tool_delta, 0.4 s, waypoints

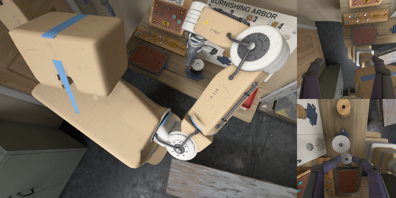R 108 689 380, 0 100 0, -53 0 -85, 25, tips 0 -21 146, 0 21 146. L -278 489 545, 0 100 0, 85 0 -53, 126, tips 0 75 146, 0 -74 147. Base. Camera 848, -13 95 28, 99 14 0

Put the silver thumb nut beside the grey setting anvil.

R435541518499500584485t500516494i500477491 L500499500500500500500 B500500500
